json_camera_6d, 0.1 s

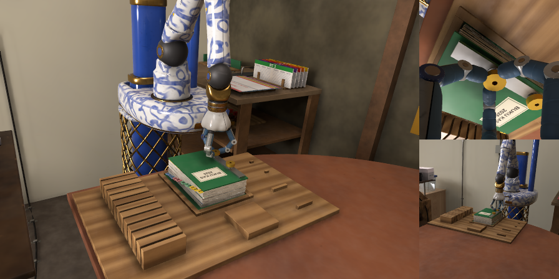R 14 46 1005, -6 92 39, 62 34 -71, 19, tips 0 -11 131, 18 10 131, -18 11 131. Base. Camera 524, 6 -92 -39
{"arm": {"position": [0.014, 0.046, 1.005], "rotation": [0.783, -0.199, 0.589, 0.619, 0.336, -0.710], "gripper": 0.019, "thumb": [0.000, -0.011, 0.131], "index": [0.018, 0.010, 0.131], "middle": [-0.018, 0.011, 0.131]}, "base": [0.000, 0.000, 0.000]}

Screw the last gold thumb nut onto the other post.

{"arm": {"position": [0.019, 0.047, 1.007], "rotation": [0.989, 0.001, 0.148, 0.136, 0.389, -0.911], "gripper": 0.004, "thumb": [0.000, -0.009, 0.130], "index": [0.009, 0.009, 0.128], "middle": [-0.010, 0.008, 0.127]}, "base": [0.000, 0.000, 0.000]}
